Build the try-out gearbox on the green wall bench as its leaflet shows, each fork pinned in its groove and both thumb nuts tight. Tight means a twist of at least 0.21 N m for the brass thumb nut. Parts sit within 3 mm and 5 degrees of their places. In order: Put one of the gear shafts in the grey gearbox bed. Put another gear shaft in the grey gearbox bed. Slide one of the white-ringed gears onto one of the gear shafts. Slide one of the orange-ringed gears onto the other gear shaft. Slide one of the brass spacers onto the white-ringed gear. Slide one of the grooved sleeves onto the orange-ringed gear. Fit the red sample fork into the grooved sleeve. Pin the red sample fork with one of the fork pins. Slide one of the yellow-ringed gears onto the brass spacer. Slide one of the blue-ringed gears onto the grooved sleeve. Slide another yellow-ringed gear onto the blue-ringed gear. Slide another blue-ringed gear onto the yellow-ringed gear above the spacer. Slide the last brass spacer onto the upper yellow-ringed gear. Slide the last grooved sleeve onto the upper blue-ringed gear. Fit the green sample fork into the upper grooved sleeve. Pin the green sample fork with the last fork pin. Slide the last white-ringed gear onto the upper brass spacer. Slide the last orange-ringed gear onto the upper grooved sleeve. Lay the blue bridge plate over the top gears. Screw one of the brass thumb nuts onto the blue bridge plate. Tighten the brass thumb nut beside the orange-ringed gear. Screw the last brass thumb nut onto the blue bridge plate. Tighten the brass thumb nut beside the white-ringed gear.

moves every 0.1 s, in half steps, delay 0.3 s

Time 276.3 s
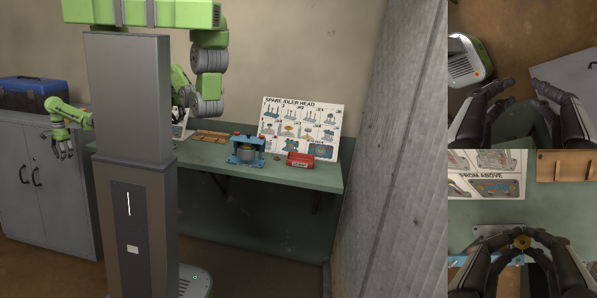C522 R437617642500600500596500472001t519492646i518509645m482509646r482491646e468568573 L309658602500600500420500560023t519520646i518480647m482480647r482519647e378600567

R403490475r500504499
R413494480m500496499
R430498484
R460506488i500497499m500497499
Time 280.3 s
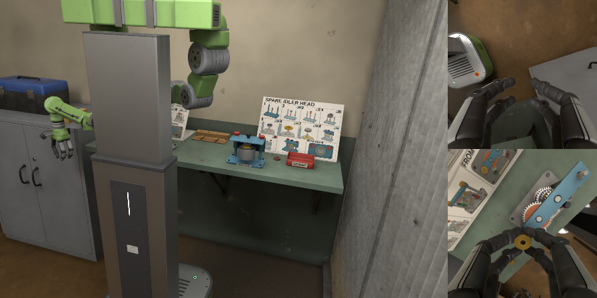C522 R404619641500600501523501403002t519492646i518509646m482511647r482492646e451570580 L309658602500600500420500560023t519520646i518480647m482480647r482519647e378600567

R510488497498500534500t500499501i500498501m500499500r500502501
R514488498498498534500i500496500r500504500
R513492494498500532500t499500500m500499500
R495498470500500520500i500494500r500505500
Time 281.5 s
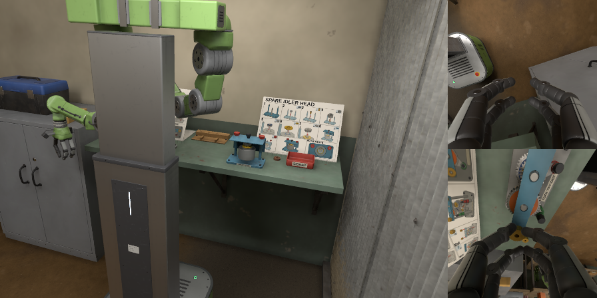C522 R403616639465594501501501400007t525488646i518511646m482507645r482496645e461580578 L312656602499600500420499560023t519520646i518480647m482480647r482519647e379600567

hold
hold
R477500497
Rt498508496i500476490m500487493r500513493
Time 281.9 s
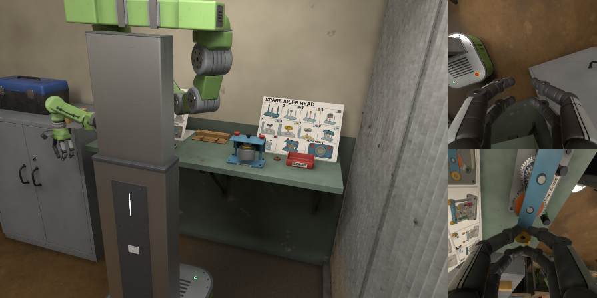C522 R403617641468595500500500400006t522494644i518516648m482507645r482496645e461579578 L310657602500600500420500560023t519520646i518480647m482480647r482519647e378600568

R480500498t499504499i500490497m500494498r500505498
R486500500500498502500t501500500i500501500m500501500r500499500
R486492498500496496500t500499500
R482484498501492488500t500498500i500502500m500502500r500499500
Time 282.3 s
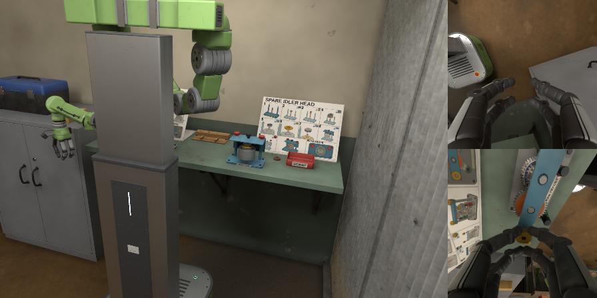C522 R403617641467594500501500400006t521494645i518516648m482507645r482496645e461580578 L311657602500600500420500560023t519520646i518480647m482480647r482519647e379600567

R471482495502492480500t499497500i500501500m500502500r500498500
R465484494503496471500t498496500i500502499m500504500r500495500
R467494494502500466500t497489501i500503498m500511501r500486501
R475498495502500466500t497482500i500509498m500515501r500482501
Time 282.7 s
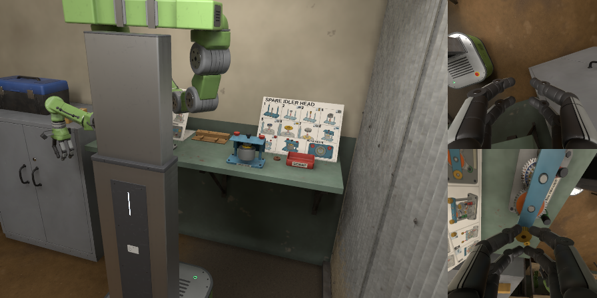C522 R402616641473596499504500400015t523490646i518522649m482510645r482494645e457575580 L310658602500600500420500560023t519520646i518480647m482480647r482519647e379600567

R489498495503500477500t498486501i500506499m500513501r500484501
R500496496t499493500i500503499
hold
Ri500499500
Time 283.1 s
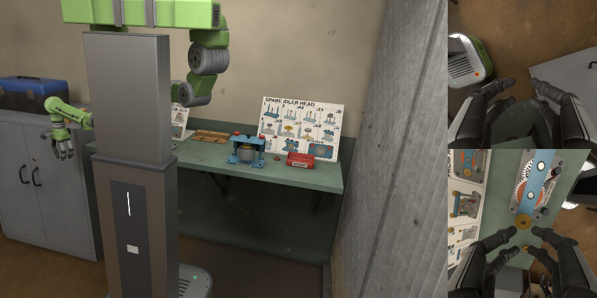C522 R396615641495600499505499400028t520481646i518524647m482518646r482484646e448566582 L309658602500600500420500560023t519520646i518480647m482480647r482519647e379600567

Rm500501500
Rr500499500
hold
hold
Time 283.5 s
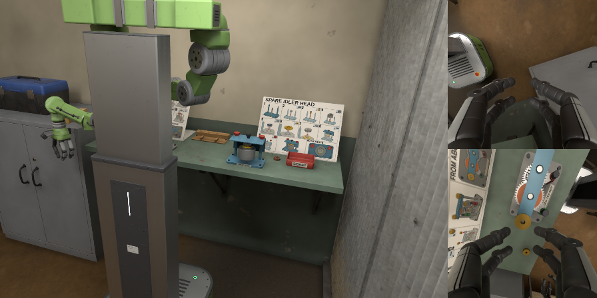C522 R396615641498600500505500400037t519474646i518527647m482526647r482474646e447565582 L310657602500600500420500560023t519520646i518480647m482480647r482519647e379600567

R545498487
R580498477500492498500
R560500481500456498500
R523498491500418500500
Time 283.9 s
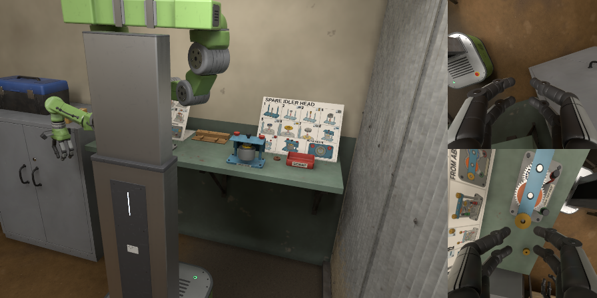C522 R396615641498600500505500400037t519474646i518527647m482526647r482474646e446565582 L310658602500600500420500560023t519520646i518480647m482480647r482519647e379600567

R502500498500400498500
R498500500502396498500
R498498498502396500500
R504498496502396500500
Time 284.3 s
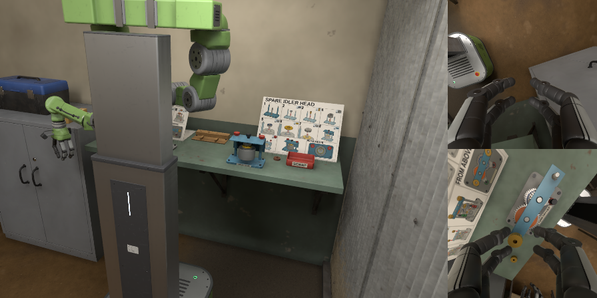C522 R407614638498600500545501411037t519474646i518526647m482526647r482473646e454567578 L310657602500600500420500560023t519520646i518480647m482480647r482519647e379600567

R506498495502396500500
R504498496502396500500
R502498498500396500500
R500500498500396500500
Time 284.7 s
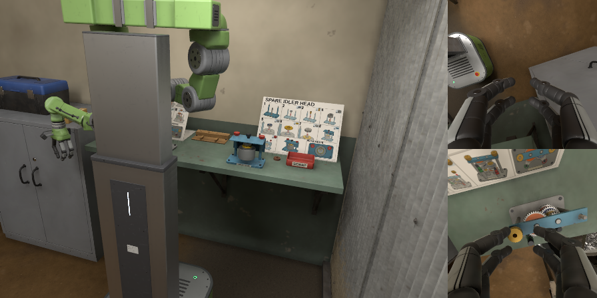C522 R406615638499600500592501460037t519474646i518526647m482526647r482473646e454565577 L310658602500600500420500560023t519520646i518480647m482480647r482519647e379600567

R500498500502396502500
R502502498502404502500e500494498
R504512496502440500500
R502524496t500502500i500497500m500497500r500502500
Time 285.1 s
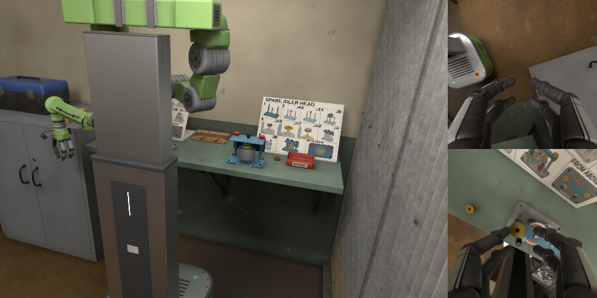C522 R407615638499600500589501546037t519474646i518526647m482526647r482473646e454560577 L310658602500600500420500560023t519520646i518480647m482480647r482519647e379600567

R500524498t500507500i500494500m500495500r500508500
R502516498t500509500r500510500
R502506498500500500500t500504500i500494500m500495500r500505500
Rt500499500i500498500m500495500r500504500
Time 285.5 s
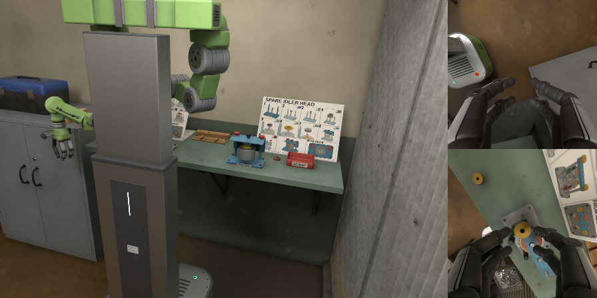C522 R407618638499600500566500575036t519474646i518526647m482526647r482474646e455561576 L310658602500600500420500560023t519520646i518480647m482480647r482519647e379600567

Rt499500500m500498500r500501500
Rt500506498i500491497m500493498r500508498
Rt500512497i500484494m500487495r500514495
Rt500515494i500479491m500482492r500519492
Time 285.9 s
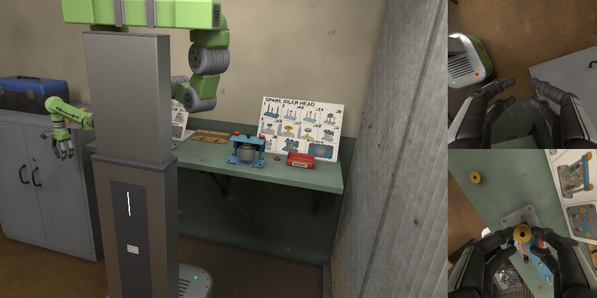C522 R407620638499600500566500575027t519479646i518522647m482520647r482481646e455562577 L310658602500600500420500560023t519520646i518480647m482480647r482519647e379600567

R500498496500508500500t500517494i500476490m500483492r500517492
R497498492500546500500t500523489i500467483m500481489r500519488
R491498489500586500500t500523489i500466483m500481490r500519489
R489498489498604500500t500525488i500464481m500480489r500520488
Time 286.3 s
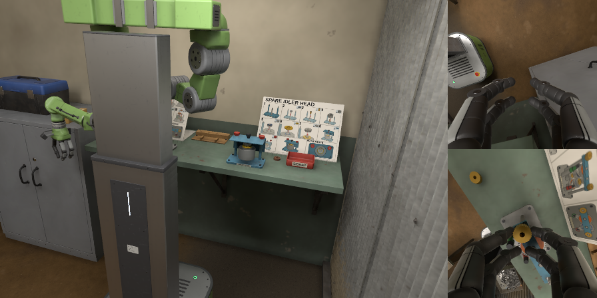C522 R407620638499600500567500574023t519481646i518520646m482507642r482495642e454562577 L310658602500600500420500560023t519520646i518480647m482480647r482519647e379600567

R487496491498608502500r500520489
R485496494500608502500i500464482
R484496498500608500500
R484496500498608500500
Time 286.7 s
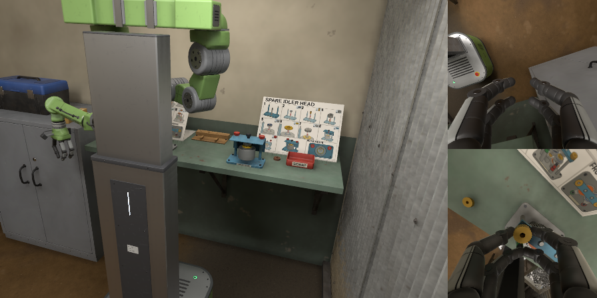C522 R405620637499600500595501530022t519482646i518520646m482506641r482496641e453565577 L310658602500600500420500560023t519520646i518480647m482480647r482519647e379600567

R484496504498608500500
R487496506500608500500
R489496507500606502500
R491496511500608502500
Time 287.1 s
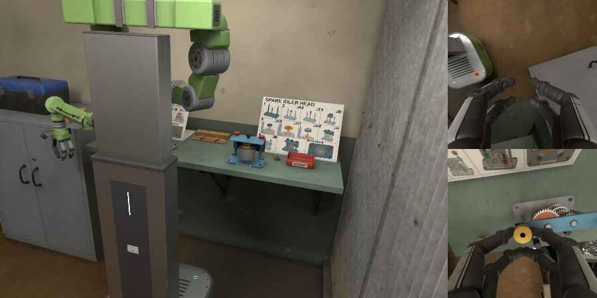C522 R401620638499600500582501442022t519482646i518520646m482506641r482496641e450568579 L310658602500600500420500560023t519520646i518480647m482480647r482519647e379600567

R493496513500608500500
R495496513500608500500
R497496512500608502500
R502496514500608502500
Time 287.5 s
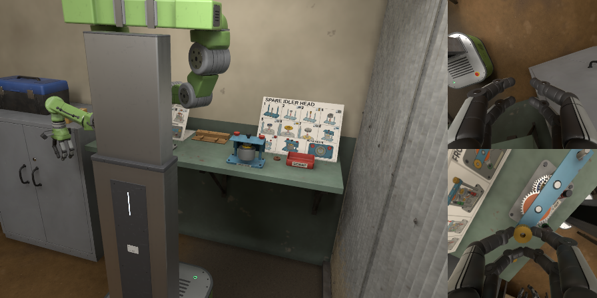C522 R400620640499600500524500403022t519482646i518520646m482506641r482496641e449569581 L310658602500600500420500560023t519520646i518480647m482480647r482519647e379600567

R505496511500608502500
R507496511500610502500
R509496509498608500500
R511496507498608500500
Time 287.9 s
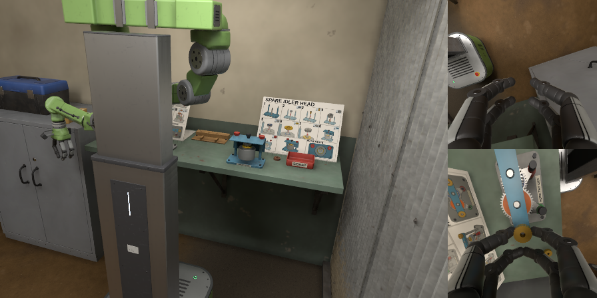C522 R401620643499600500438500422022t519482646i518520646m482506641r482496641e448571584 L310657602500600500420500560023t519520646i518480647m482480647r482519647e379600567

R513496505500608500500
R514496500500608500500
R516496498500608500500
R514496496500608502500
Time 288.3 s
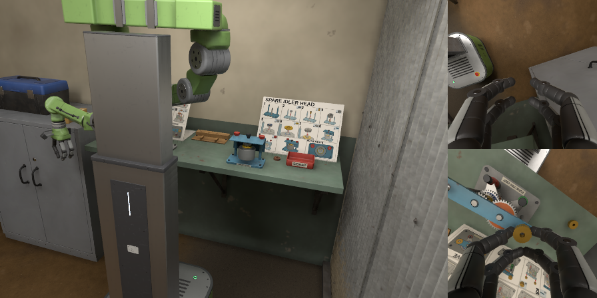C522 R403620644499600499402499482022t519481646i518519646m482506641r482496641e449573585 L310658602500600500420500560023t519520646i518480647m482480647r482519647e379600567

R513496492500608500500
R513496488500610500500
R511496487500604500500
R507496489500578500500
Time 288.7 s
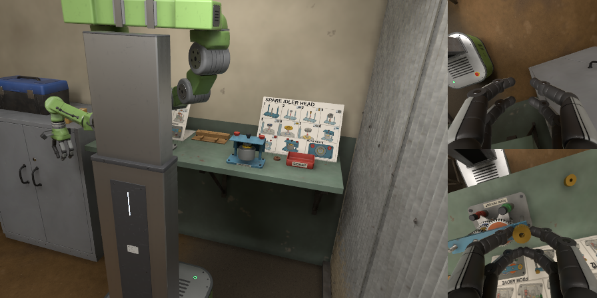C522 R406620644499600499419499559021t519481646i518518646m482506641r482496641e451577584 L310658602500600500420500560023t519520646i518480647m482480647r482519647e379600567

R505496493500548500500
R504496498500520500500
R504496500500506500500
hold
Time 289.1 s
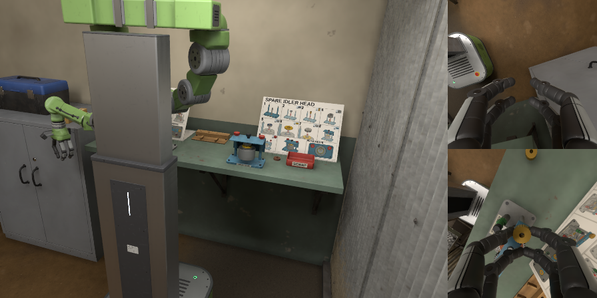C522 R407620641499600500478500598021t519481646i518518646m482506641r482496641e452580582 L310658602500600500420500560023t519520646i518480647m482480647r482519647e379600567

R504496500
Rt499520492i501473488m500485492r500515492
Rt500507498i500490497m500495498r500505498
Rt500499500i500501500m500501500r500499500
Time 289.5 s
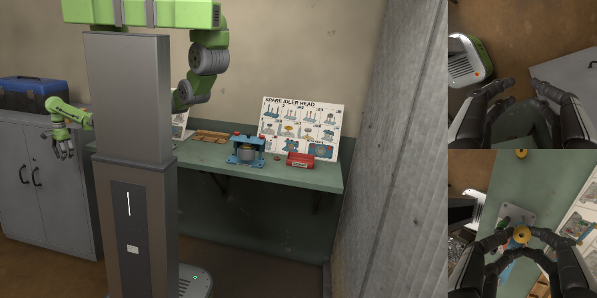C522 R407620641499600500488500599022t519481646i518519646m482507642r482496642e452580582 L310658602500600500420500560023t519520646i518480647m482480647r482519647e379600567

Rt500499500i500501500m500501500r500499500
Rt500499500i500501500m500501500r500499500
Rt500499500i500502500m500502500r500498500
Rt500495499i500505499m500508501r500492501
Rt500493500i500506500m500513503r500485503
Rm500513504r500484504 L502498498
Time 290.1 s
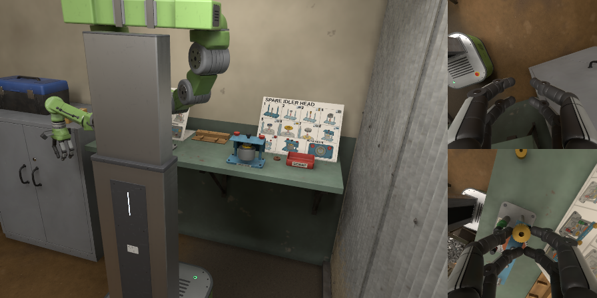C522 R408620641499600500487500599027t519478647i518521647m482509642r482494642e452580582 L310658602500600500420500560023t519520646i518480647m482480647r482519647e379600567

Rt500499500i500502500m500510503r500487503
Rt500502500m500506502r500492502
Rm500504501
hold
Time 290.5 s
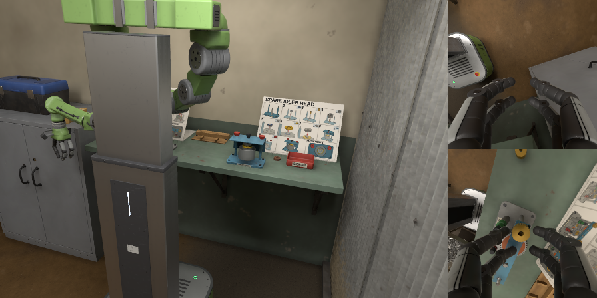C522 R408620641499600500487500599039t519471647i518526647m482522646r482478646e452580582 L310658602500600500420500560023t519520646i518480647m482480647r482519647e379600567

hold
R500496504502454500500m500501500r500499500
R497496510502408500500
R493496513502392500500
R491498511502390500500
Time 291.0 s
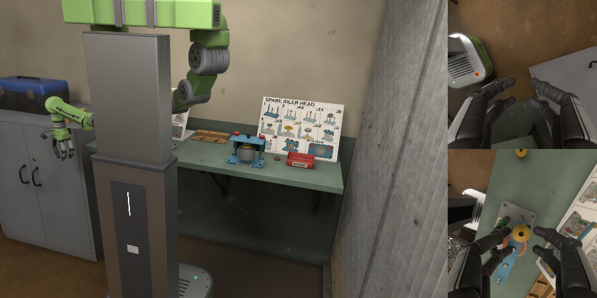C522 R408620642499600500483500599036t519474647i518526646m482526647r482475647e452580582 L310658602500600500420500560023t519520646i518480647m482480647r482519647e379600567

R489496507502388500500
R486498504500390500500
R486498500500392500500
R485496496502390502500
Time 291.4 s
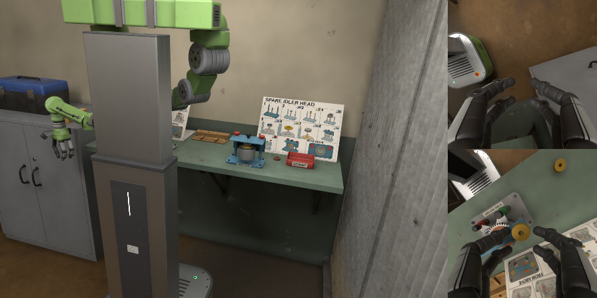C522 R406620645499600500416499555036t519474647i518526646m482526647r482474647e451576584 L310658602500600500420500560023t519520646i518480647m482480647r482519647e379600567

R485498494502390502500
R485498492502390500500
R486498487502390500500
R490498485502390500500
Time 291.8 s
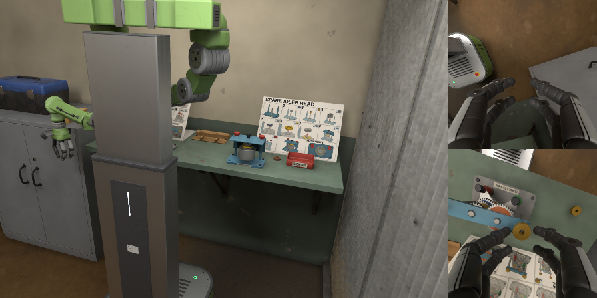C522 R403620645499600500401499485036t519474647i518526646m482526647r482474647e449573585 L310658602500600500420500560023t519520646i518480647m482480647r482519647e379600567

R494498483502390500500
R496498480502390500500
R500498480500390500500
R504498481500390500500
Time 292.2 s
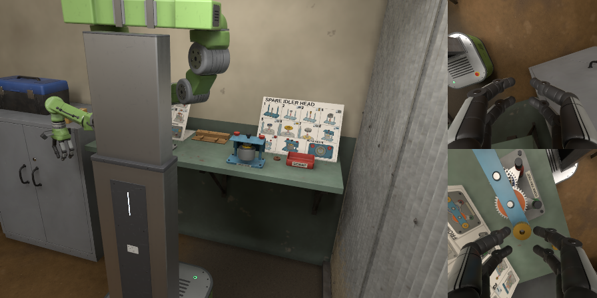C522 R400620643499600500454500411036t519474647i518526646m482526647r482474647e448571583 L310658602500600500420500560023t519520646i518480647m482480647r482519647e379600567

R508500481502390500500
R510500483502390500500
R512498484500390500500
R515498488500390500500
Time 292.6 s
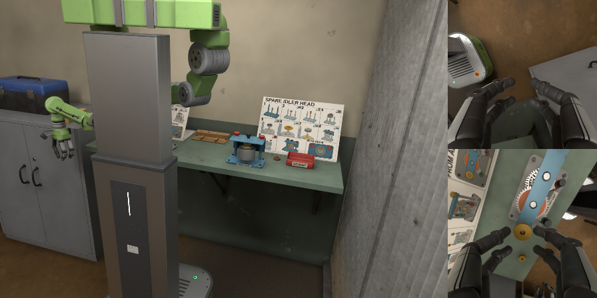C522 R399619639499600500534500406036t519474647i518526646m482526647r482474647e449570580 L310658602500600500420500560023t519520646i518480647m482480647r482519647e379600567

R517498490502390500500
R517498494502390500500
R518500498502390500500
R518500500500390500500
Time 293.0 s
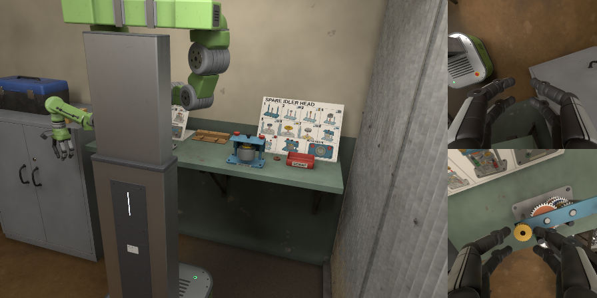C522 R402620637499600500593501462036t519474647i518526646m482526647r482474647e452569577 L310658602500600500420500560023t519520646i518480647m482480647r482519647e379600567

R516498502500390500500
R515498506502398500500t500503500i500498500m500497500r500503500
R511498505502436500500t500505500i500495500m500495500r500505500
Rm500495500r500505500
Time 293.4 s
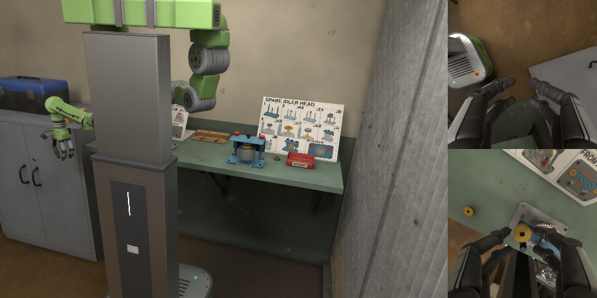C522 R406620637499600500590501544036t519474647i518526646m482526647r482474647e454566577 L310658602500600500420500560023t519520646i518480647m482480647r482519647e379600567

Rt500505500i500495500m500495500r500505500
Rt499500500i500495500m500495500r500505500
Ri500495500m500495500r500505500
R502500498500500500500t500509497i500488496m500488496r500512496
